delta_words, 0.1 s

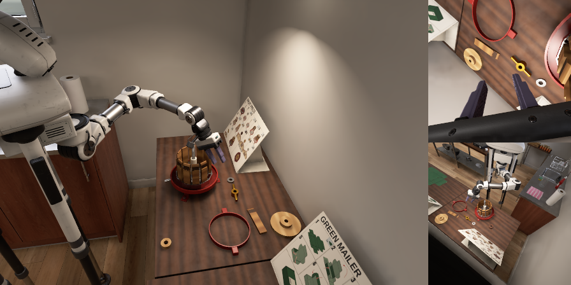R 31 704 887, 47 85 -26, -71 53 47, 44. Base. Camera 1730, 1 57 82, 100 -2 0

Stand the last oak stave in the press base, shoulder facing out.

R right 0 B558499499
